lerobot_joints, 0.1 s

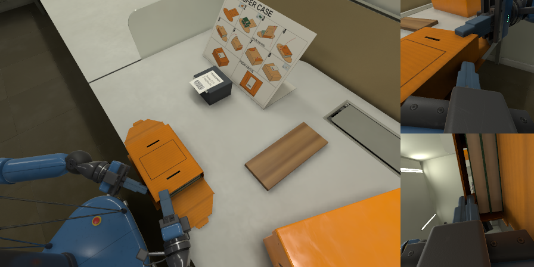R joints 22 -3 97 90 -97 4, 447 -124 809, 26 97 -1, -2 0 -100, 2. L joints -28 -22 116 58 -30 -78, 402 -63 779, 58 -79 -21, -80 -51 -31, 0. Torso joints 527. Base. Camera 456 -336 1416, 27 46 -85, 83 -55 -3
{"right_j1.pos": 21.8, "right_j2.pos": -3.5, "right_j3.pos": 97.2, "right_j4.pos": 90.1, "right_j5.pos": -97.0, "right_j6.pos": 4.5, "right_grip.pos": 2, "left_j1.pos": -28.1, "left_j2.pos": -21.8, "left_j3.pos": 115.8, "left_j4.pos": 57.7, "left_j5.pos": -30.0, "left_j6.pos": -77.8, "left_grip.pos": 0, "t1.pos": 527.0, "forward.pos": 0.0, "left.pos": 0.0, "turn_left.pos": 0.0}

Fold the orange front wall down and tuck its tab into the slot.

{"right_j1.pos": 21.9, "right_j2.pos": -3.4, "right_j3.pos": 96.9, "right_j4.pos": 90.3, "right_j5.pos": -97.6, "right_j6.pos": 3.9, "right_grip.pos": 0, "left_j1.pos": -28.4, "left_j2.pos": -22.0, "left_j3.pos": 115.7, "left_j4.pos": 57.3, "left_j5.pos": -29.6, "left_j6.pos": -77.5, "left_grip.pos": 0, "t1.pos": 526.9, "forward.pos": 0.1, "left.pos": 0.0, "turn_left.pos": 0.0}
